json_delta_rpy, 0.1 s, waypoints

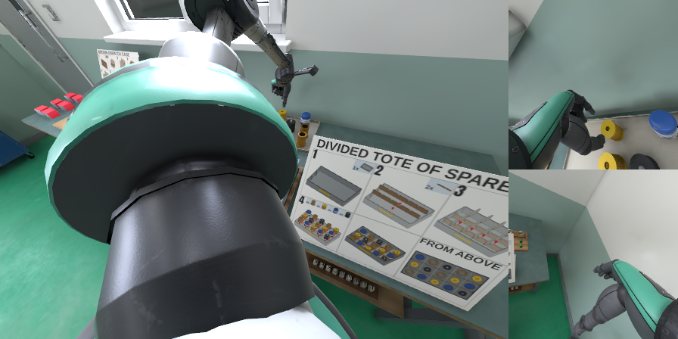R 418 -310 527, 0 0 -100, 100 0 0, 96, tips 15 -12 123, 21 106 124, 4 106 125, -13 107 122, -28 104 102. L 412 756 120, 2 9 -100, -33 -94 -9, 28, tips 15 -17 124, 15 -77 125, 7 -44 74, -10 -40 66, -22 -40 59. Base. Head 71 48. Camera 63 75 531, 15 63 -76, 94 -33 -8

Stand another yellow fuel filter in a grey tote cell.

{"right": {"position": {"x": -1.0, "y": 0.1, "z": 0.3}, "rotation": {"roll": 0.1, "pitch": 0.3, "yaw": -0.1}, "thumb": {"thumb_x": -0.1, "thumb_y": 0.0, "thumb_z": 0.0}}, "left": {"position": {"x": 2.5, "y": 3.7, "z": -8.4}, "rotation": {"roll": 0.5, "pitch": -0.2, "yaw": 0.3}, "thumb": {"thumb_x": 0.1, "thumb_y": 0.1, "thumb_z": 0.0}, "index": {"index_x": 0.0, "index_y": 0.4, "index_z": -0.1}, "middle": {"middle_x": 0.0, "middle_y": -0.1, "middle_z": -0.6}, "ring": {"ring_x": 0.0, "ring_y": -0.1, "ring_z": -0.6}, "little": {"little_x": -0.2, "little_y": -0.1, "little_z": -0.5}}, "base": {"forward": 0.0, "left": -0.4, "turn_left": 0.0}, "head": {"pan": -0.6, "tilt": 0.2}}
